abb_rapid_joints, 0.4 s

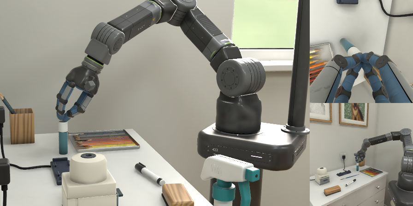R joints -70 -50 -94 113 102 -52 -82, 406 -393 114, 34 -36 -87, -8 -93 35, 2, tips 0 -7 148, 8 1 148, 0 10 148, -8 1 148. Camera 1487 440 438, -87 -44 -21, -46 89 3
MoveAbsJ [-70.2,-49.7,-94.1,113.1,102.1,-52.4,-81.6], vmax, fine, tool0;
g_MoveTo 1.5;
Set_thumb [0.0,-7.4,147.6];
Set_index [8.3,1.1,148.0];
Set_middle [-0.1,10.1,147.8];
Set_ring [-8.4,1.0,147.7];

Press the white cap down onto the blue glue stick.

MoveAbsJ [-71.2,-50.2,-96.4,114.6,99.6,-50.7,-79.1], vmax, fine, tool0;
g_MoveTo 0.0;
Set_thumb [0.0,1.9,141.9];
Set_index [-5.6,0.8,140.1];
Set_middle [0.1,-3.3,140.1];
Set_ring [5.8,1.0,139.6];
